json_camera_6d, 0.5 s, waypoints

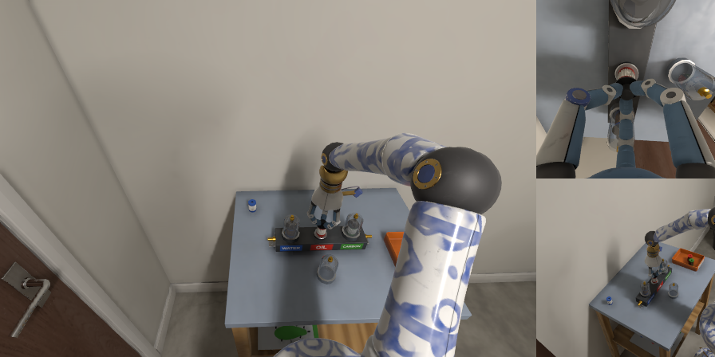R 172 135 817, 0 76 65, -38 61 -70, 10, tips 0 -12 145, 14 7 145, -10 6 145. Base. Camera 749, 0 -76 -65
{"arm": {"position": [0.172, 0.135, 0.817], "rotation": [0.927, 0.247, -0.283, -0.376, 0.606, -0.701], "gripper": 0.010, "thumb": [0.000, -0.012, 0.145], "index": [0.014, 0.007, 0.145], "middle": [-0.010, 0.006, 0.145]}, "base": [0.000, 0.000, 0.000]}

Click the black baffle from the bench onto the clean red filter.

{"arm": {"position": [0.172, 0.145, 0.825], "rotation": [0.927, 0.247, -0.283, -0.375, 0.603, -0.704], "gripper": 0.031, "thumb": [0.000, 0.016, 0.126], "index": [-0.022, -0.013, 0.113], "middle": [0.024, -0.015, 0.113]}, "base": [0.000, 0.000, 0.000]}
